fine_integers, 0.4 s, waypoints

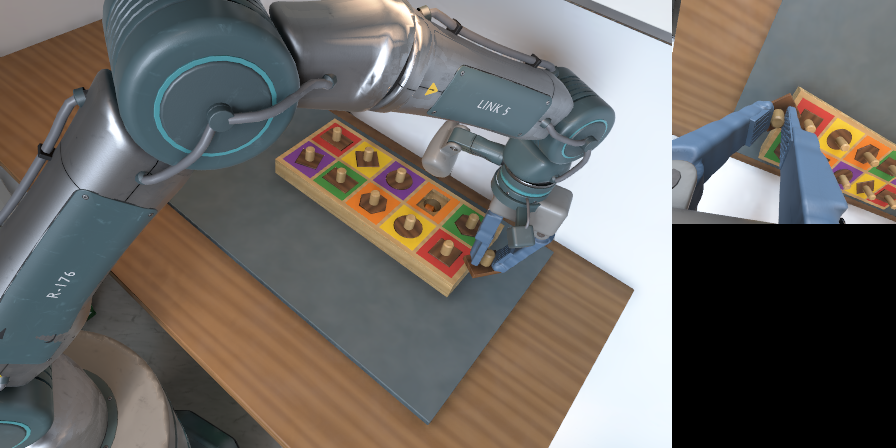R 499 -394 102, -1 0 -100, -1 100 0, 15. Base. Camera 17 -361 659, 58 24 -78, 48 -88 9
49888,-39404,10205,228,-31343,-73,1493,0,0,0

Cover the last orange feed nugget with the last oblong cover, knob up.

57773,-30847,11381,6207,-30753,-103,1231,5,-5,-1
